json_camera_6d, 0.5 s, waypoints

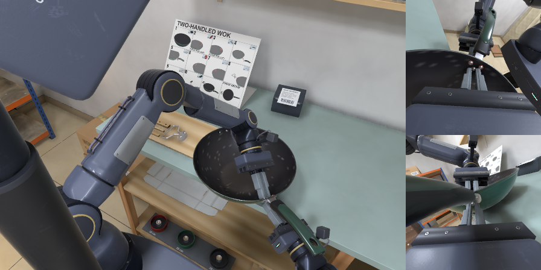R 189 203 806, -44 -65 62, 85 -8 53, 7. L 176 171 820, 24 94 -24, -81 6 -59, 9. Base. Camera 746, 0 -74 -67
{"right": {"position": [0.189, 0.203, 0.806], "rotation": [0.296, -0.754, -0.586, 0.846, -0.078, 0.527], "gripper": 0.007}, "left": {"position": [0.176, 0.171, 0.820], "rotation": [0.539, -0.333, -0.774, -0.808, 0.057, -0.587], "gripper": 0.009}, "base": [0.000, 0.000, 0.000]}

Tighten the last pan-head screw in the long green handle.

{"right": {"position": [0.187, 0.198, 0.808], "rotation": [0.296, -0.755, -0.585, 0.845, -0.079, 0.529], "gripper": 0.004}, "left": {"position": [0.179, 0.177, 0.818], "rotation": [0.542, -0.338, -0.769, -0.805, 0.054, -0.591], "gripper": 0.004}, "base": [0.000, 0.000, 0.000]}
